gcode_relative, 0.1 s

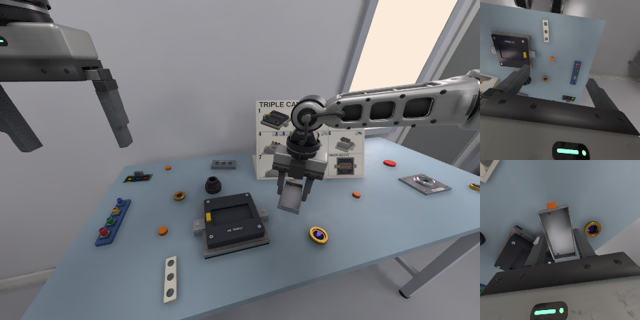R 429 -185 93, 0 0 -100, -51 -86 0, 51. L 357 188 296, 0 0 -100, 0 100 0, 110. Base. Camera 129 -11 385, 85 -10 -52, -12 -99 0

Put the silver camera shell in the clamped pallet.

T1 G91 G1 X-1.1 Y24.5 Z1.1 A0.1 B0.1 C-8.0 S41.1
